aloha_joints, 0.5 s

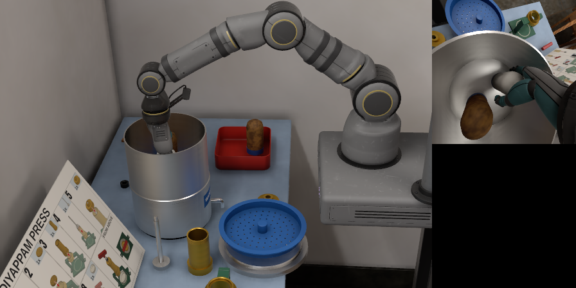R joints -2 44 4 73 1 63 -100, 548 24 938, 14 -53 -84, -21 81 -54, 71, tips 13 30 104, 20 112 90, 3 115 97. Torso joints 583. Base. Camera 237 1311 1780, 12 -84 -53, -99 -11 -5
[-0.029, 0.773, 0.076, 1.280, 0.019, 1.098, -1.748, 0.88, 0.013, 0.030, 0.104, 0.020, 0.112, 0.090, 0.003, 0.115, 0.097, 0.583, 0.000, 0.000, 0.000]

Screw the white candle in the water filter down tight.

[0.019, 0.838, 0.189, 1.184, -0.057, 1.231, -2.414, 0.88, 0.013, 0.030, 0.104, 0.021, 0.111, 0.090, 0.003, 0.115, 0.097, 0.582, 0.000, 0.000, 0.000]
